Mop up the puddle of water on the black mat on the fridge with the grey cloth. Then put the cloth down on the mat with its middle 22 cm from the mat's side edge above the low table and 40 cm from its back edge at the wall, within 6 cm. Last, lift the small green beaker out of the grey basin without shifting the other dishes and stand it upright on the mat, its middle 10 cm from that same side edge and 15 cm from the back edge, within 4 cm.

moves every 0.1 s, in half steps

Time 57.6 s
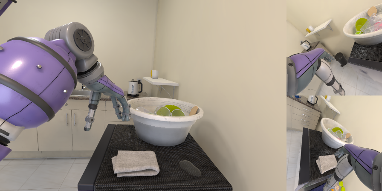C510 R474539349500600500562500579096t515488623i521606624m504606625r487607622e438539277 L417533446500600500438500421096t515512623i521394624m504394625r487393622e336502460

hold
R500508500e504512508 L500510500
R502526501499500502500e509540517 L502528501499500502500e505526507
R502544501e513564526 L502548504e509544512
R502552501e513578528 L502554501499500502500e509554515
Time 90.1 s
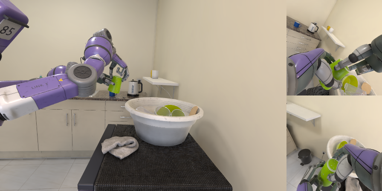C510 R464516454482595524597513518047t515515624i524578625m506577625r489543556e445515380 L460524455593536488488498401061t515492624i524416625m506416625r490460566e349537461

Lt500496500i500505500m500505500
Lt500496500i500505500m500505500
Lt500496500i500505500m500499500
Lt499500500i500501500m500501500
Lt500494500i499502500m500504499r500500499
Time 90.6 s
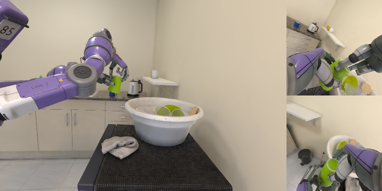C510 R464516454482595524597514518047t515515624i524578625m506577625r489543556e445515380 L460524455593536488488498401056t515490625i524420625m506417626r490460566e349537461

Lt501489499i499505499m500507498r500500497
Lt501485498i499507499m500508498
Lr500500497
Lt500485499i500508500m500509499r500500497
Rt500515498i498492499m501494499
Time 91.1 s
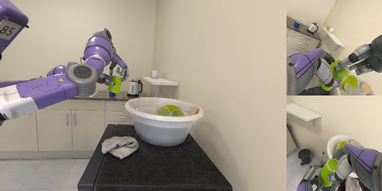C510 R464516454482595524597514518047t515515624i524578625m506577625r489543556e445515380 L460524455593536488488498401053t515488624i524420625m506419625r490460562e349537461

Lr500500497
Rt500512498i499494499m500495499 Lt501485498
Rt501504500i500498500m500498500 Li499507499r500499497
Rt501500500i501500500m499500500
Rt500499500i501501500m500501500
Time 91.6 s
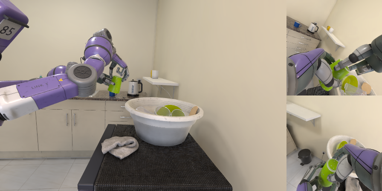C510 R464516454482595524597514518049t515514625i524579625m506578626r489543556e445515380 L460524455593536488488498401053t515488624i524421626m506419625r490459558e349537461

Rt500499500i500502500m500502500 Lr500499498
Rt500498500i500503500m500503500
Rt500495500i500506500m500506500r500499502
Rt500490500i500510500m500511500r500499505
Rt500486500i500514500m500515500r501499505
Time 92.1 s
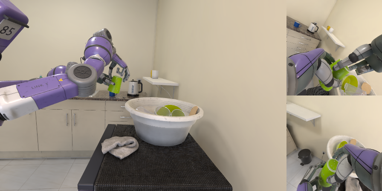C510 R464516454482595524597513518067t515506625i524588626m506587626r489542559e445515380 L460524455593536488488498401053t515488624i524421625m506419625r490458556e349537461

Rt500485500i499513500m500515500r501499506
Ri500509500r500499505
Rr500499504
R500498500e501492496
Re501490496
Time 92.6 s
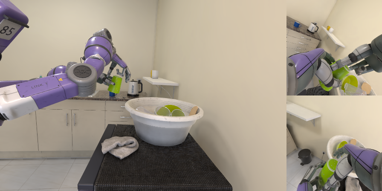C510 R464516454482595524597513518092t514493625i524600626m506600626r490540565e445515379 L460524455593536488488498401053t515488624i524421625m506419625r490458556e349537461

R503494500
R506484499
R508468496
R512454484504502501500 L499498494494498498500
R515448468510504503500e507474475 L500496487487496497500
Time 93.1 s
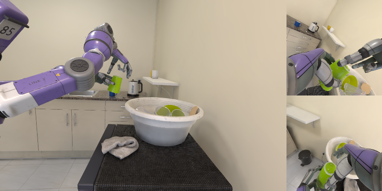C510 R466509452482595526597514518092t514493625i524600626m506600626r490540565e444510379 L460524455593535488489496401053t515488624i524421625m506419625r490458556e349537461

R515462448518508506500e537492443 L503492474478496495500e511490496
R510478432524508509500e556510416 L503490464471496492500e511478493
R508488425525508510500e558518403 L502488458465494490500e508468493
R507490424525508510500e551514400 L502488458462492490500e507464495
R505490425527510511500e540512397 L502486458460494489500e510466490
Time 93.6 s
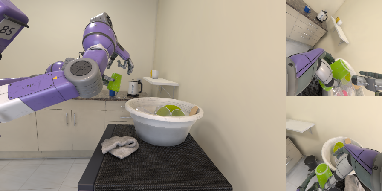C510 R468503436478586546598517514092t514493625i524600626m506600626r490540566e456511359 L461520446596523485492468405053t515488624i524421625m506419625r490458556e351531459

R505492425526510513500e532518401 L503488457461494492500
R507490424526508513500 L502486456461494492500
R507492424524508511500 L502488456461492492500e518494486
R504492427524508511500 L503488457462492490500e514486488
R503492428525508510500 L503486457461494487500e518494486
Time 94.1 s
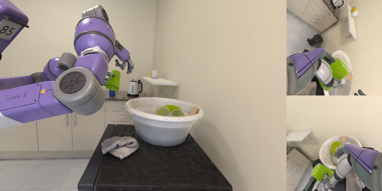C510 R470500418475570567597524510091t514493625i524600626m506600626r490540566e462517336 L462517434598509485494438422053t515488624i524421625m506419625r490458556e356528456

R504496430525508510500 L503488454460494489500e524506483
R504498434525508510500 L503486457462494490500e525510481
R502502436524508511500 L503488457462494490500e521504483
R501504437524510511500 L503488457460494489500e513486487
R500504439525508510500 L503486454462492490500
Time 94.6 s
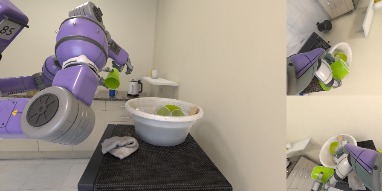C510 R470500402476551583595530509091t514493625i524600626m506600626r490540566e462526315 L463513423599495490490416447053t515488624i524421625m506419625r490458556e361529452

R500504439525508510500e473528408 L502486456462492490500
R500506442525508510500e465526409 L503490454462494490500e523508480
R499506443525508510500e453516402 L503486457460494489500e513488487
R499506440525510510500e436506391 L503484454460494489500e506470489
R497506439525510510500 L503486454462494490500e504464488
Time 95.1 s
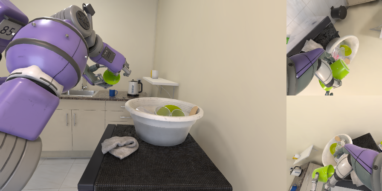C510 R470500387480529594593536509091t515493625i524600626m506600626r490540566e451531289 L464509412599484500484404478053t515488624i524421625m506419625r490458556e365526448

R496508446525508510500e422498408 L503486454462494490500e503464490
R498508460523506510500e430496427 L503488457462492490500e500464487
R496506489515506507500 L503484457462494490500e504466485
R492510519508504503500 L503492461465494493500e506478487
R493510541 L502492471472496493500e503482490
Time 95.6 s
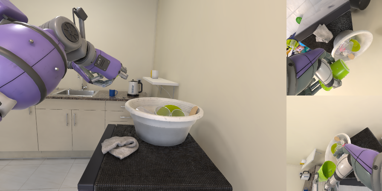C510 R469502384484514598591540509091t515493625i524600626m506600626r490540566e439531275 L464505402597478512476403508053t515488624i524421625m506419625r490458556e366518444

R493508545502500501500 L502492481482498494500e499484494
R492506542 L500496490
R493504535 L500496497497500500500
R497502520 L500500500
L500500500500500500500
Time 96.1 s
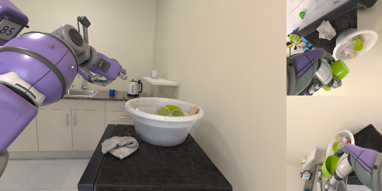C510 R468503392483514598591541510091t515493625i524600626m506600626r490540566e445531282 L465505400596477515475404514053t515488624i524421625m506419625r490458556e366516443

hold
hold
R500500500t500502500i500498500m500498500
Rt500504500i500496500m500496500
hold
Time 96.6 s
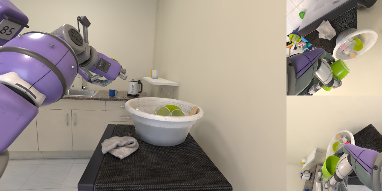C510 R468503392484514598591540510085t515496625i524596626m506597626r490540566e445531282 L464505400596477514475404514053t515488624i524421625m506419625r490458556e366516443

Rt500503500i500496500m500496500
Rt500503500i500496500m500496500
Rt500504500i500496500m500496500
Ri500496500m500496500
Rt500503500i500496500m500496500
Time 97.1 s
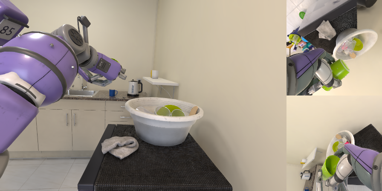C510 R468503392484514598591540510074t515501625i524590626m506591626r490540566e445531282 L464505400596477514475404514053t515488624i524421625m506419625r490458556e366516443

Rt500503500i500496500m500495500
Rt500503500i500496500m500495500
Rt500503500i500496500m500495500
Rt500503500i500496500m500495500
Rt500503500i500496500m500495500
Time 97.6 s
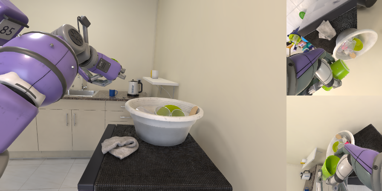C510 R468503392484514598591540510063t515506625i524584626m506583626r490540566e445531282 L464505400596477514475404514053t515488624i524421625m506419625r490458556e366516443

Rt500503500i500496500m500495500
Rt500503500i500495500m500494500
Rt500501500i500499500m500499499
Rt501507500i499498500m500497499r500500499
Rt501513499i499495499m500495498r500500497
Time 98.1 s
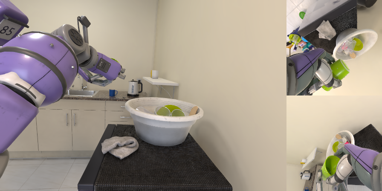C510 R468503392484514598591540510060t515507625i524582626m506581625r490540565e445531282 L464505400596477514475404514053t515489624i524421625m506419625r490458556e366516443

Rt501515499i499494499m500493498
Rt501515499i499492499m500491498r500500497
Rr500500497
hold
Rr500500497
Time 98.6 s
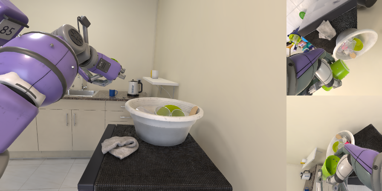C510 R468503392484514598591540510058t515508624i524582625m506581625r490540560e445531282 L464505400596477514475404514053t515489624i524421625m506419625r490458556e366516443

Lt500488499i500505499m500506499r500499500
Rt500515499r500501497 Lt500496500i500502500m500502500
Lt500501500i500499500m500499500r500501500e493488502
Lt500501500i500499500m500499500r500501500
Rr500501499 Lt500502500i500498500m500498500
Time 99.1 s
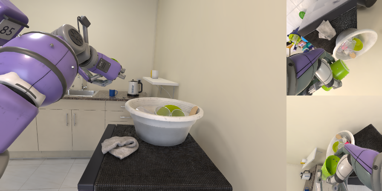C510 R468503392484514598591540510058t515508624i524582625m506581625r490541557e445531282 L464505400596476514475404514057t515490624i524419625m506418626r490458556e366514444

Lt500502500i500498500m500498500
Lt500505500i500493500m500495500r500500502
Lt500509500i500488500m500490500r500501505
Lt500511500i500487500m500488500r500501505
Li500491500r500501506
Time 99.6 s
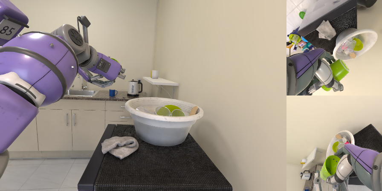C510 R468503392484514598591540510058t514508624i523582625m506581625r490542556e445531282 L464505400596477514475404514081t515501624i524405626m506406626r490459561e366514444

Lr500501505
hold
Lr500500502
L498500499e497494500
L496502499e492482501
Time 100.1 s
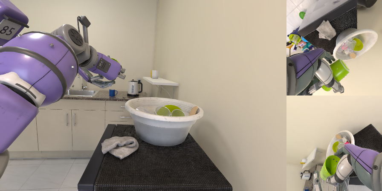C510 R468503392484514598591540510058t514508624i523582625m506581625r490542556e445531282 L464505400596477514475404514085t515504624i524403626m506404626r490460566e365514444

L483504499e481474508
R503500500 L468508495e473474515
R516496502 L449510493e471484521
R533496500498500499500 L438516492e470494525
R552510492487498494500 L442514493e474494520
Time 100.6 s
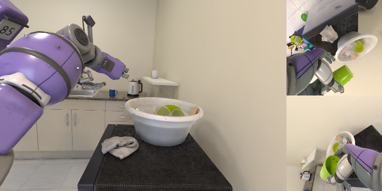C510 R472503392483515597591540509058t514508624i523582625m506581625r490542556e446531283 L453508398596476514474404514085t515504624i524403626m506404626r490460566e359509448

R565526480473496492500 L457510494e482496514
R571536472465496490500 L477504497
R572542470463496489500 L491502498
R572544470463496489500
R572544470461494487500
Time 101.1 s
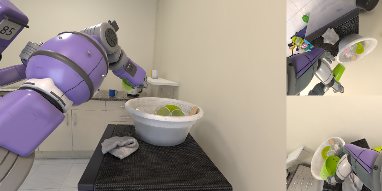C510 R490514384482545587594533502058t514508624i523582625m506581625r490542556e450532287 L449509397596477514475404514085t515504624i524403626m506404626r490460566e357509450

R570542469461494487500
R569542470461496487500
R571544472461496487500
R571544472461496487500
R569544473461496487500
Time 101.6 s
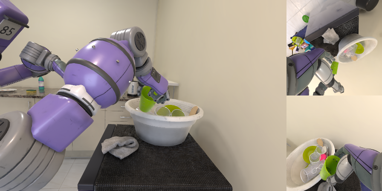C510 R508526376484573566597523498058t514508624i523582625m506581625r490542556e455533297 L449509397596477514475404514085t515504624i524403626m506404626r490460566e357509450

R569544473461496487500
R569544473461496487500
R571546472461496487500
R571546472460496486500e516496538
R569544473460496486500e513492536
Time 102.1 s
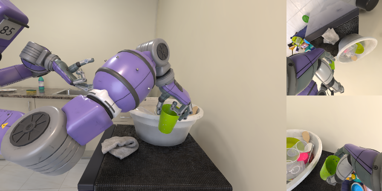C510 R526538368490593537599512497058t514508624i523581625m506581625r490542556e460534307 L449508397596477514475404514085t515504624i524403626m506404626r490460566e357509450

R569544473460496486500e512498540
R570550476463496486500e513502541
R562562495466496488500e509510540
R552574515469496488500e509514540
R527578544479498491500e505522532
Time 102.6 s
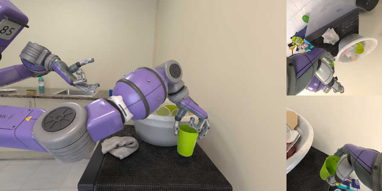C510 R542554365498600507600502499058t514508624i523582625m506581625r490542556e463535318 L449508397596477514475404514085t515504624i524403626m506404626r490460566e357509450

R504572559
R493562551
R495552529
R499546512
R499538504
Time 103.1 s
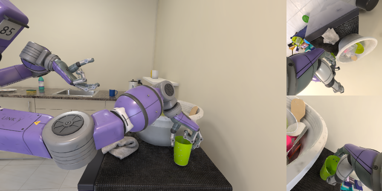C510 R541569374500600506600500499058t514508624i523581625m506581625r490542556e464540321 L449508397596477514475404514085t515504624i524403626m506404626r490460566e357509450

R502522501
R500508500
hold
hold
hold
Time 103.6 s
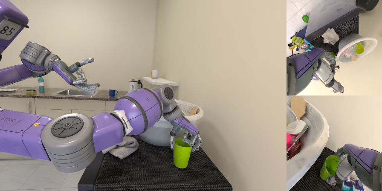C510 R541570374500600506600500499058t514508624i523581625m506581625r490542556e463541321 L449508397596477514475404514085t515504624i524403626m506404626r490460566e357509450

R500504500
R500508500
R500510500
R500510500
R500510500
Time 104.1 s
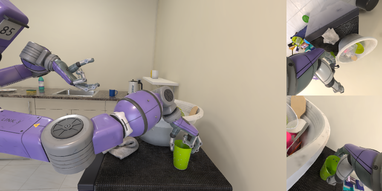C510 R541572374500600506600500499058t514508624i523581625m506581625r490542556e463542320 L449508397596477514475404514085t515504624i524403626m506404626r490460566e357509450

R500500500
hold
hold
hold
hold
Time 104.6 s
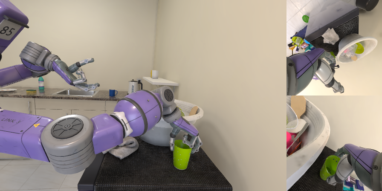C510 R541572374500600506600500499058t514508624i523581625m506580625r490542556e463542320 L449508397596477514475404514085t515504624i524403626m506404626r490460566e357509450

hold
Rt501514499i500493499m500492499r500501499
Rt500507500i500497500m500496500
Rt500500501i500501500m500501500r500499500
Rt500499500r500499501
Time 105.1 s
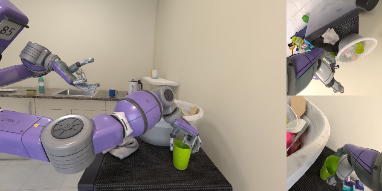C510 R541572374500600506600500499060t514506625i524582625m506581625r490542556e463542320 L449508397596477514475404514085t515504624i524403626m506404626r490460566e357509450

Rt500499500i500502500m500502500
Rt500498500i500502500m500502500
Rt500497500i500503500m500503500
Rt501492500i500510500m500511500r500499504
Rt501490500i500513500m500514500r500499505
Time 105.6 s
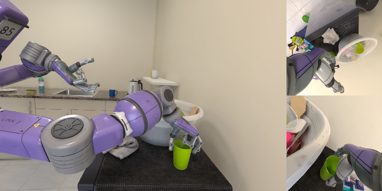C510 R541572374500600506600500499075t514500625i524590625m506590625r490541559e463542320 L449508397596477514475404514085t515504624i524403626m506404626r490460566e357509450

Rt501494500r500498506
Rr500499505
Rr500500504
hold
R500492500
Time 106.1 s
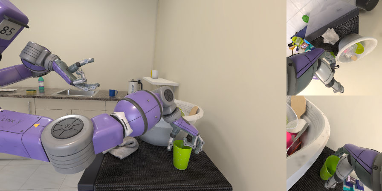C510 R541572374500600506600500499086t515496625i524597625m506597625r490541565e463542320 L449508397596477514475404514085t515504624i524403626m506404626r490460566e357509450

R500480500r500500501
R498462499
R495450496
R483444489
R463448479
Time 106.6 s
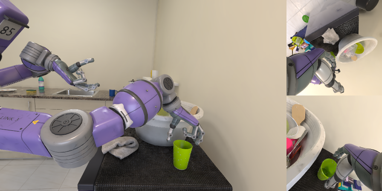C510 R539561372500600506600500499086t515496625i524597625m506597625r490540566e463539321 L449509398596477514475404514085t515504624i524403626m506404626r490460566e357509450

R446448465
R432452457
R431454456
R435460459
R449468468
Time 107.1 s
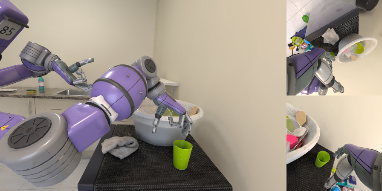C510 R523550362501600506600499499086t515496625i524597625m506598625r490540566e460536306 L449508397596477514475404514085t515504624i524403626m506404626r490460566e357509450

R463476476
R480486487
hold
R498500499
hold
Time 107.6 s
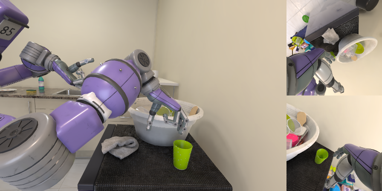C510 R519547360500600506600500499086t515496625i524597625m506598625r490540566e458535302 L449509397596477514475404514085t515504624i524403626m506404626r490460566e357509450

hold
hold
hold
hold
hold
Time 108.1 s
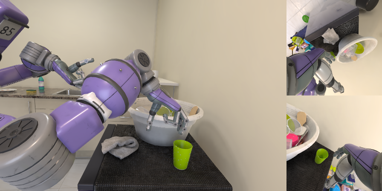C510 R519547360500600506600500499086t515496625i524597625m506598625r490540566e458535302 L449508397596477514475404514085t515504624i524403626m506404626r490460566e357509450

hold
hold
hold
hold
hold
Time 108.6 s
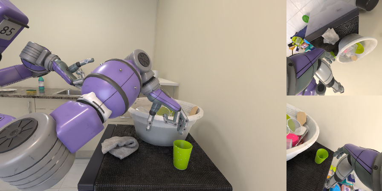C510 R519547360500600506600500499086t515496625i524597625m506598625r490540566e458535302 L449508397596477514475404514085t515504624i524403626m506404626r490460566e357509450

hold
hold
hold
hold
hold
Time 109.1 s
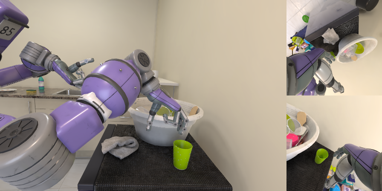C510 R519547360500600506600500499086t515496625i524597625m506598625r490540566e458535302 L449508397596477514475404514085t515504624i524403626m506404626r490460566e357509450

done
